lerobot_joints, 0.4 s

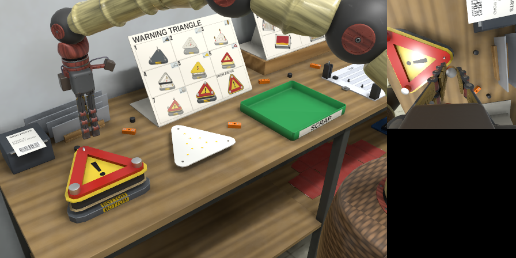R joints -28 55 12 46 0 67 -54, 743 383 128, -1 0 -100, 99 -14 -1, 24. Torso joints 228. Base. Camera -140 688 709, 67 -50 -55, -60 -80 -1
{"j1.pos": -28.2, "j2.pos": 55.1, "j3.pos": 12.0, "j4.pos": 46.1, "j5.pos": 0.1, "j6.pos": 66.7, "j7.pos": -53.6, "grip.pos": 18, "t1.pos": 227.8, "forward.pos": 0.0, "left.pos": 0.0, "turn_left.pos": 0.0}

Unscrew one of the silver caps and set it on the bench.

{"j1.pos": -27.3, "j2.pos": 55.3, "j3.pos": 11.8, "j4.pos": 45.9, "j5.pos": 0.1, "j6.pos": 67.0, "j7.pos": -4.7, "grip.pos": 14, "t1.pos": 227.8, "forward.pos": 0.1, "left.pos": 0.1, "turn_left.pos": 0.0}
